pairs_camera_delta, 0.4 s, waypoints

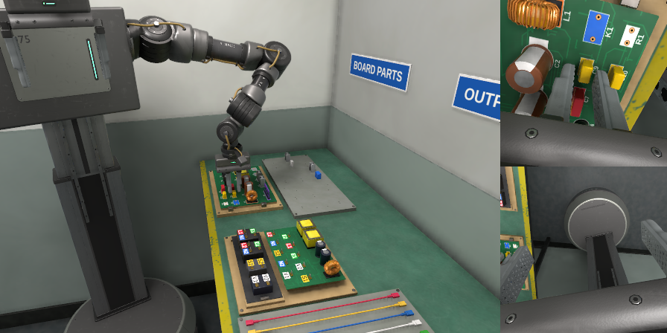R -307 -154 542, 3 91 42, -87 23 -44, 110. L -53 73 1088, 4 91 41, -98 11 -16, 20. Base. Camera 564, -3 -91 -42

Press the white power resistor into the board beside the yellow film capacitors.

R: position x=+0 y=+0 z=+0 | L: position x=+37 y=-71 z=+14 rotation rx=+0.3 ry=+0.0 rz=-0.2 grip=+3 | base forward=+0 left=+0 turn_left=+0.0
